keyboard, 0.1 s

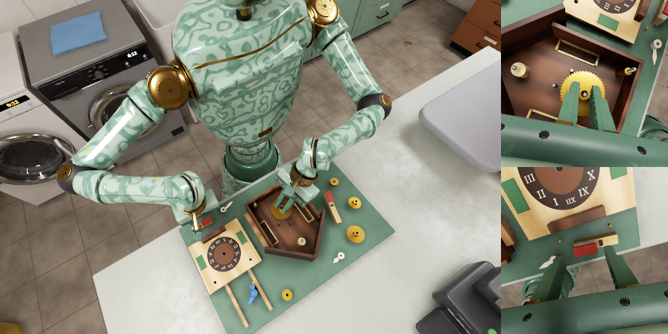R -185 725 223, 0 100 0, -90 0 -44, 53. L 43 714 248, -38 86 -33, -65 0 76, 15. Base. Camera 808, -6 88 47, 100 7 0

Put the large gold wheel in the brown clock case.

L> f9 x15
